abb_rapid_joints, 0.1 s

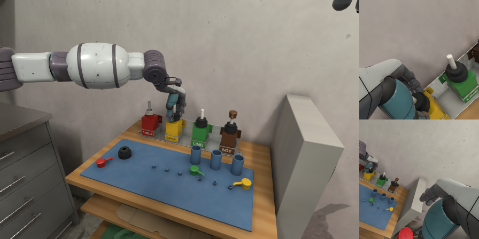R joints 131 70 -52 122 -88 108 -130, 520 -329 509, 0 0 -100, 100 0 0, 119, tips 21 -14 152, 30 130 154, 6 130 155. L joints 113 31 -89 81 58 -66 54, 920 83 120, 0 2 -100, -100 6 0, 41, tips 23 -24 153, 30 -85 154, 5 -85 155. Torso joints 450. Camera 255 -270 472, 80 40 -44, 46 -89 2
T_ROB_R: MoveAbsJ [130.6,69.7,-52.2,121.9,-87.7,107.9,-129.9], vmax, fine, tool0;
T_ROB_R: g_MoveTo 119.0;
T_ROB_R: Set_thumb [21.3,-13.6,151.9];
T_ROB_R: Set_index [29.9,129.6,153.6];
T_ROB_R: Set_middle [5.8,130.3,154.5];
T_ROB_L: MoveAbsJ [113.3,30.7,-89.1,81.3,57.9,-66.0,53.7], vmax, fine, tool0;
T_ROB_L: g_MoveTo 40.9;
T_ROB_L: Set_thumb [22.8,-24.1,153.2];
T_ROB_L: Set_index [29.6,-85.4,154.5];
T_ROB_L: Set_middle [5.1,-85.3,154.7];
Set_torso [450.1];

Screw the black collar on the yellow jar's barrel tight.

T_ROB_R: MoveAbsJ [130.4,69.8,-52.3,122.0,-87.8,107.8,-129.9], vmax, fine, tool0;
T_ROB_R: Set_thumb [21.2,-13.5,151.9];
T_ROB_R: Set_index [30.0,129.5,153.6];
T_ROB_L: MoveAbsJ [112.7,32.8,-88.4,78.8,70.8,-56.1,28.4], vmax, fine, tool0;
T_ROB_L: g_MoveTo 26.4;
T_ROB_L: Set_thumb [23.7,-50.7,147.1];
T_ROB_L: Set_index [29.2,-68.0,149.5];
T_ROB_L: Set_middle [5.8,-75.2,151.6];
Set_torso [451.5];
